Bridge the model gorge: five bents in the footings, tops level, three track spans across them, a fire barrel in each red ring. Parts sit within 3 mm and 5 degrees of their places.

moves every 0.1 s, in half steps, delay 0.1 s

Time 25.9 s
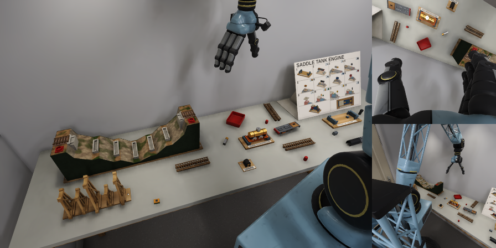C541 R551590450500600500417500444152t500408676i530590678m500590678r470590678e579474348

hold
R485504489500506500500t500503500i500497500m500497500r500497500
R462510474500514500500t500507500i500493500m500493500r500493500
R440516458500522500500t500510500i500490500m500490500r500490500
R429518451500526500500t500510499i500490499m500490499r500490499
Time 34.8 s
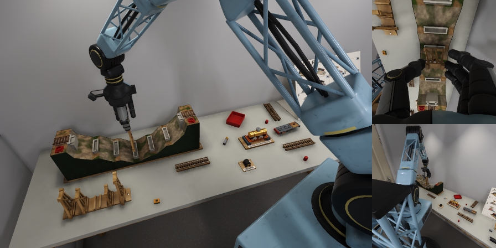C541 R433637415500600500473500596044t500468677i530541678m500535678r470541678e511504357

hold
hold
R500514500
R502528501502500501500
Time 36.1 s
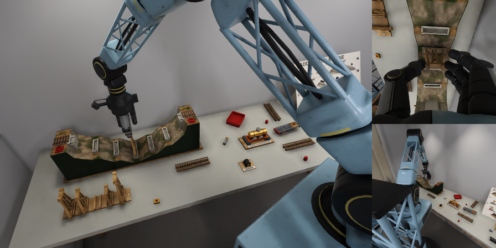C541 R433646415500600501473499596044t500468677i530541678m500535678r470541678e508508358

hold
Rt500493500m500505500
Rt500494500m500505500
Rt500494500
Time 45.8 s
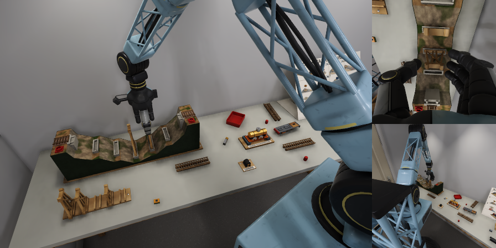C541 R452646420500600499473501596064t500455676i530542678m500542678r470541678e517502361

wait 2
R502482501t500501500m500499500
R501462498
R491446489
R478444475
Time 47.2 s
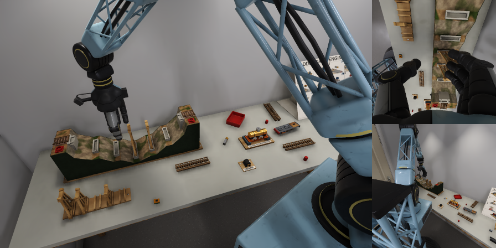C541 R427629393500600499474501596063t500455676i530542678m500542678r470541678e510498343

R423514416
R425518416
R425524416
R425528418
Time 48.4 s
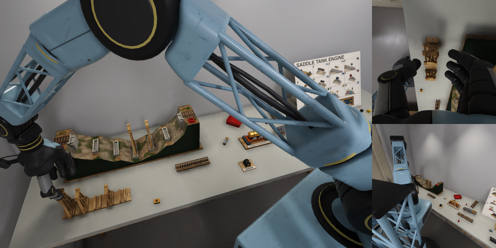C541 R387651349500600500473500596063t500455676i530542678m500542678r470541678e482521326

R494538494
R499528498
R500514500
hold
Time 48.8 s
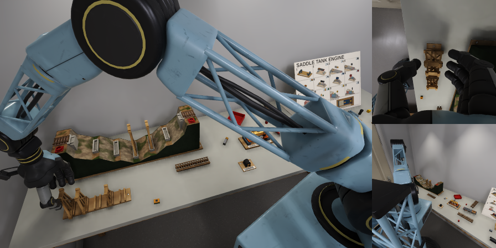C541 R386658348499600500473500596063t500455676i530542678m500542678r470541678e479524326

hold
R502500501
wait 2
Rt500507500m500497501
Rt500504501m500498501
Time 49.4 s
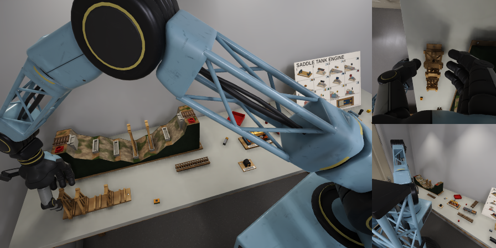C541 R386659348499600500473500596063t500456676i530542678m500542678r470541678e480524326

Rt500507500m500494499
Rt500507500m500494499
Rt500507499m500494499
Rt500507499m500494499
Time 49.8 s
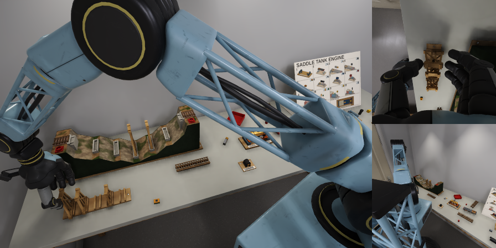C541 R386659348499600500473500596049t500463677i530542678m500536678r470542678e480524326

Rt500507500m500495499
Rm500494499
hold
hold
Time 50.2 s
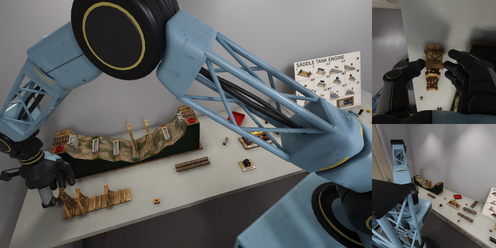C541 R386659348499600500473500596044t500467677i530542678m500534677r470542678e480524326

hold
R500480500
R500460500
R502436501
R505424506
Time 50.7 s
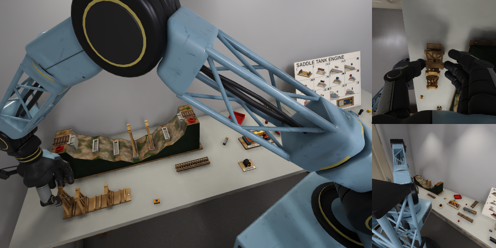C541 R386654348499600500473500596044t500467677i530542678m500535678r470541678e482521325

R509410519
R516404536
R528414559
R537434578
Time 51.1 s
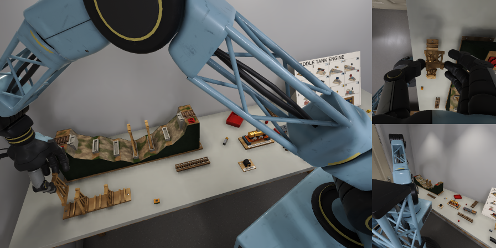C541 R388636352499600500473500596044t500467677i530542678m500535678r470541678e489511327

R544458595
R548474603501500498500
R549486605
R549496605
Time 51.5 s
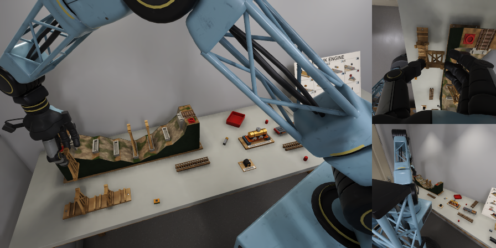C541 R397628371499600500473500596044t500467677i530542678m500535678r470542678e495507335

R549506605
R551514606
R551520606
R550526603
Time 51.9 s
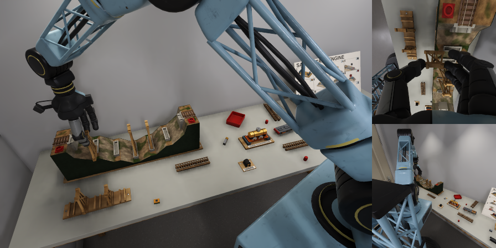C541 R407629393500600500473500596044t500467677i530542678m500535678r470541678e499508346

R543532591
R534536573
R519534541
R508530515
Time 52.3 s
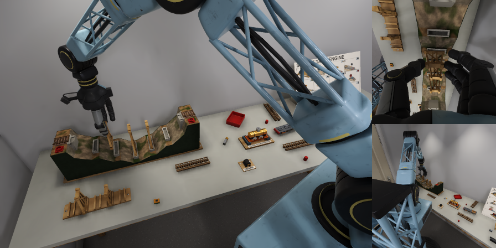C541 R415636410500600500473500596044t500467677i530542678m500535678r470542678e501512354

R500516500
hold
hold
hold
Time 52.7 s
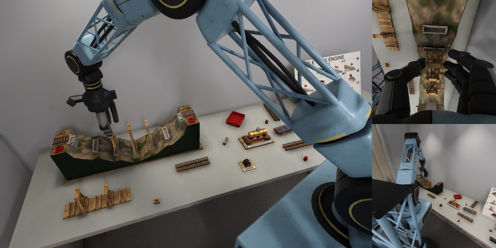C541 R416639411500600500473500596044t500467677i530542678m500535678r470542678e500513355

R501500498
hold
R500502500
R499510498
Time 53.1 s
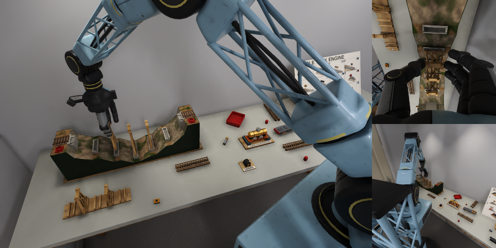C541 R416639410500600500473500596044t500467677i530542678m500535678r470541678e500513354

R497518495
R497526495
R499528498
R502526501
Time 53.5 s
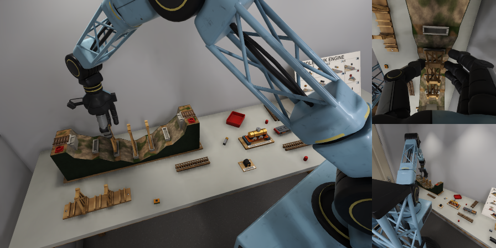C541 R415643410500600500473500596044t500467677i530542678m500535678r470541678e498515355

R502516501
R502506501
R500502500
hold
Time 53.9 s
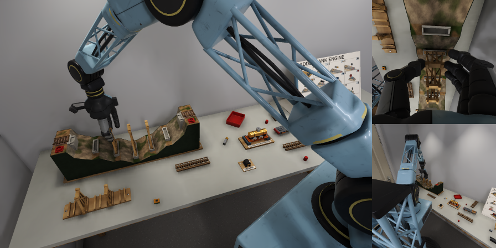C541 R415646410500600500473500596044t500467677i530542678m500535678r470542678e498516355

hold
Rt500494500m500504500
hold
Rt500493500m500505500
Rt500494500m500505500
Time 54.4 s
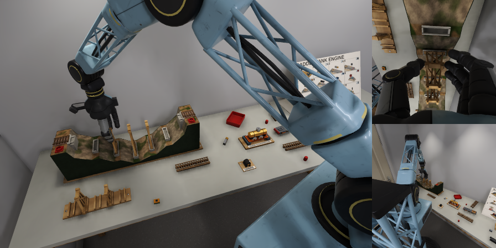C541 R415646410500600500473500596053t500462677i530542678m500538678r470542678e498516355

Rt500495499m500505500
Rt500496499
Rt500496499
hold
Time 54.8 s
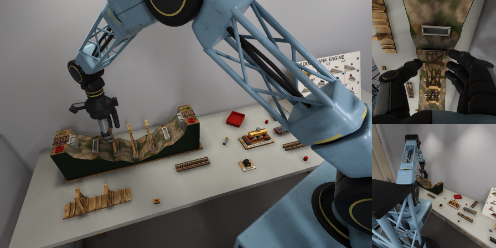C541 R415646410500600500473500596062t500457676i530542678m500542678r470542678e498516355

hold
hold
hold
hold
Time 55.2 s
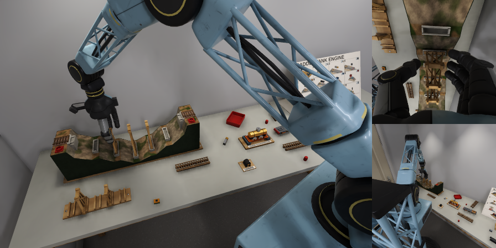C541 R415646410500600500473500596064t500455676i530542678m500543677r470541678e498516355

hold
R500480500t500501500m500499501
R501462498
R496450486
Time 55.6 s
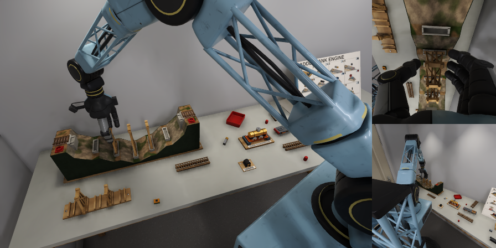C541 R415642410500600500473500596063t500455676i530542678m500542678r470542678e499514355

R493456469m500499500
R481468438
R473480412
R468496394
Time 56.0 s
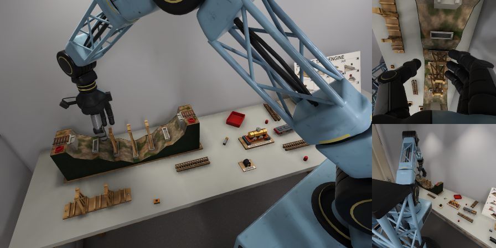C541 R412635399499600500473500596063t500456676i530542678m500542678r470542678e499509348

R466510391
R468522392
R468530392499500498500
R468536394
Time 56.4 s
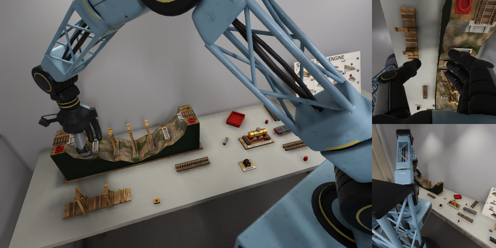C541 R405639377500600500474500596062t500456676i530542678m500542678r470542678e495508337

R468544398
R472550406
R477556418
R482562436
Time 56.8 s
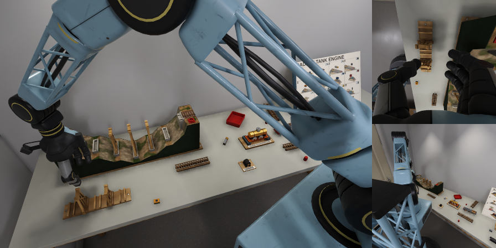C541 R399649358501600500473500596062t500456676i530542678m500542678r470542678e489513329

R487562454
R492556472
R496548484
R500538494e489520509
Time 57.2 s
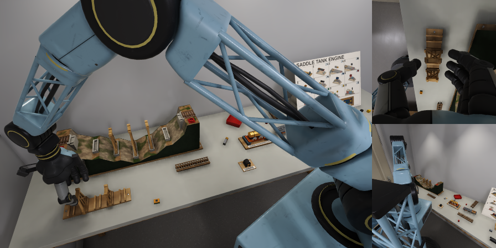C541 R397661351501600500473500596062t500456676i530542678m500542678r470542678e483519327

R500526500
R499512502
R500504500
hold
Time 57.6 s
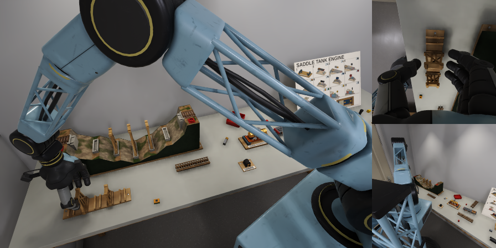C541 R397664350501600500473500596062t500456676i530542678m500542678r470542678e482521328

hold
hold
Rt500505501m500498501
Rt500507500m500494499
Rt500507500
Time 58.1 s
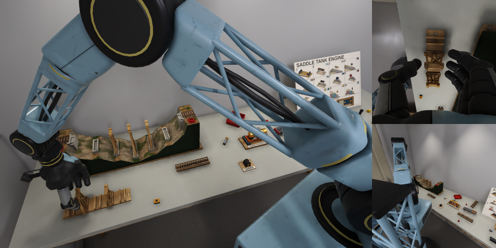C541 R397664350501600500473500596057t500459677i530542678m500540679r470542678e483521328

Rt500507500m500494499
Rt500507500m500494499
Rt500507500m500495499
Rt500507500m500494499
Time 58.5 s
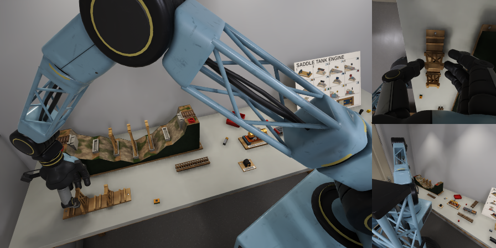C541 R397664350501600500473500596045t500466677i530542678m500534677r470542678e483521328

Rt500507499
Rt500507499
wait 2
R500482500m500493498
R502460501t500505499
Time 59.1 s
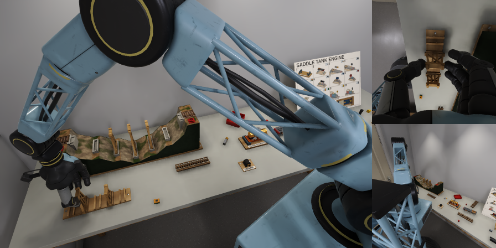C541 R397664350501600500473500596044t500468677i530542678m500535678r470542678e483520328

R503436503
R510422509
R519408520
R530402532
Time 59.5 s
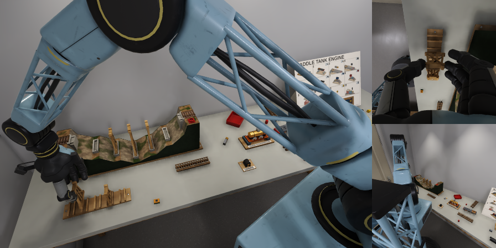C541 R398651352500600500473500596044t500468677i530542678m500535677r470542678e489511327

R545406545
R556416555
R564430565
R568440571500500500500
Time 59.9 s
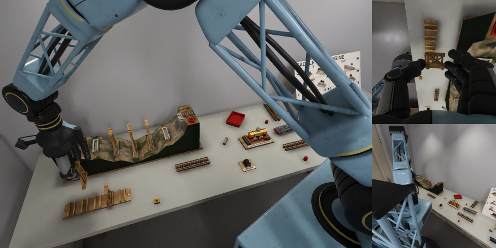C541 R407633361500600500474500596044t500468677i530542678m500535677r470542678e501500330

R573452575
R575458577
R576466580
R578472580
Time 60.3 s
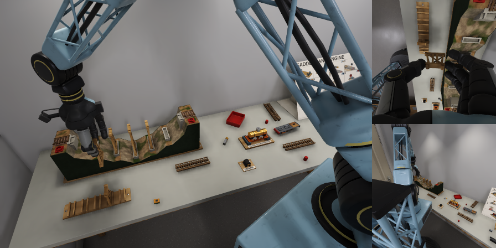C541 R422623376499600500473500596044t500468677i530542678m500535677r470542678e513492335

R580478581
R580484581
R579490583
R579494583
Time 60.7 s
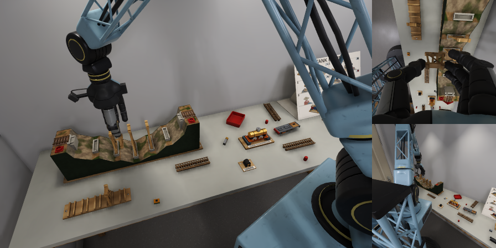C541 R438619392500600500474500596044t500468677i530542678m500535677r470542678e522488340

R579500583
R580506581
R580516581
R578526578
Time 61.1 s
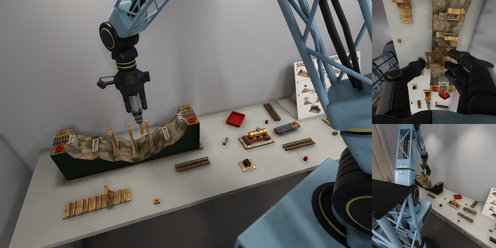C541 R454620409500600500473500596044t500468677i530542678m500535677r470542678e528487347

R571542574
R562556565
R545568545
R525568527
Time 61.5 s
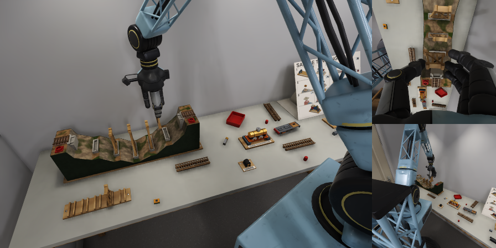C541 R468629423500600500473500596044t500468677i530542678m500535677r470542678e530490356

R510556509
R501540502
R500520500
R502508501
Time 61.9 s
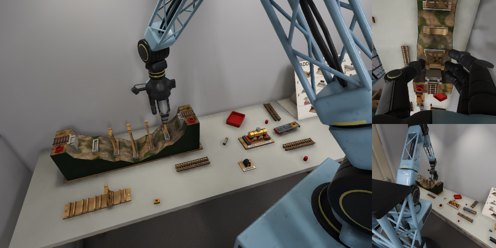C541 R470639425500600500473500596044t500468677i530542678m500535677r470542678e527494359

hold
R501500498499500502500
hold
hold
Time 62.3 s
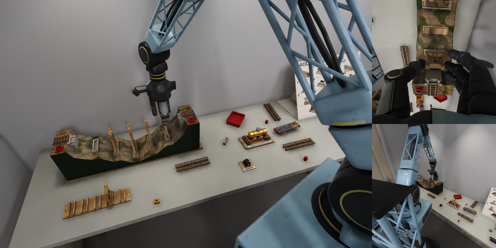C541 R470640425500600500473500596044t500468677i530542678m500535677r470542678e528494360

R500508500
R500516500499500498500
R500524500
R499524502
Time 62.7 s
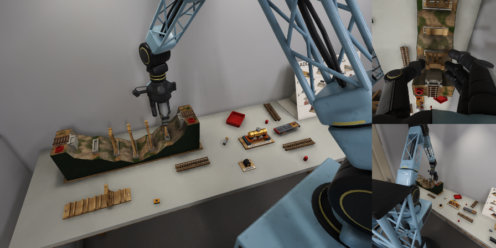C541 R470642425500600499473501596044t500468677i530542678m500535677r470542678e526496361

R500520500
R502514501
R500508500
R500504500
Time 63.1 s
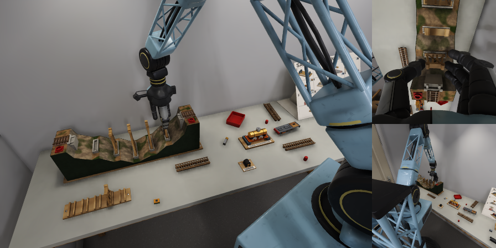C541 R470646425501600499473501596044t500468677i530542678m500535677r470542678e525497362

hold
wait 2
Rt500494500m500504500
Rm500505500
Rt500493500
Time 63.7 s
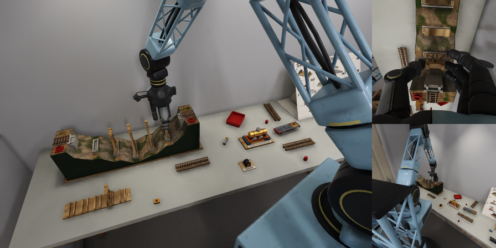C541 R470646425501600499473501596047t500466677i530542678m500537677r470542678e525497362

Rt500494500m500505500
Rt500495500
Rt500495499m500502501
Rt500496499
